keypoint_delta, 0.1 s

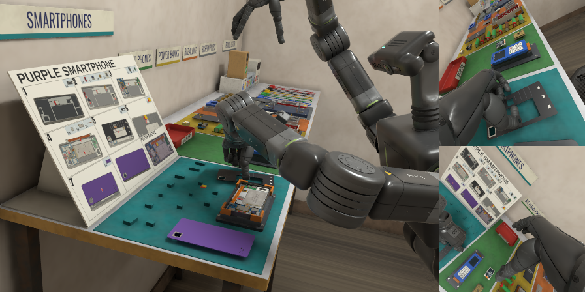R 107 45 1028, 0 100 0, -100 0 3, 96, tips 15 -12 123, 21 106 124, 4 106 125, -13 107 122, -28 104 102. L 104 381 895, 16 99 -1, -4 0 -100, 20, tips 17 -22 107, 17 -72 108, 6 -43 74, -10 -40 66, -21 -39 60. Base. Camera 386, 3 32 95, 100 -9 0

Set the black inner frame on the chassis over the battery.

R500500500 L500502500500500499500500499t499500501i500500500m500500500r500500500l500500500 B500500500
